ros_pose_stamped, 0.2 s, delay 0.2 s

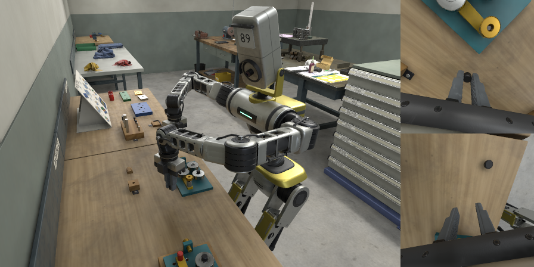R 281 -306 61, 0 1 -100, -97 -23 0, 32. L 440 1 67, 0 0 -100, -36 93 0, 15. Base. Camera 745 778 690, -43 -78 -44, -87 49 0
right_pose: {position: {x: 0.2809, y: -0.3060, z: 0.0613}, orientation: {x: -0.784, y: 0.621, z: 0.003, w: 0.004}}
right_gripper: {position: 0.0320}
left_pose: {position: {x: 0.4404, y: 0.0014, z: 0.0673}, orientation: {x: 0.185, y: -0.983, z: -0.002, w: 0.000}}
left_gripper: {position: 0.0151}
base: {forward: 0.0000, left: 0.0000, turn_left: 0.000}

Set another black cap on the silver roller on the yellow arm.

right_pose: {position: {x: 0.2447, y: -0.3753, z: 0.0421}, orientation: {x: -0.860, y: 0.510, z: 0.000, w: -0.001}}
left_pose: {position: {x: 0.3669, y: -0.0709, z: 0.0782}, orientation: {x: 0.184, y: -0.983, z: -0.001, w: 0.002}}
left_gripper: {position: 0.0000}
base: {forward: -0.0002, left: 0.0000, turn_left: 0.000}
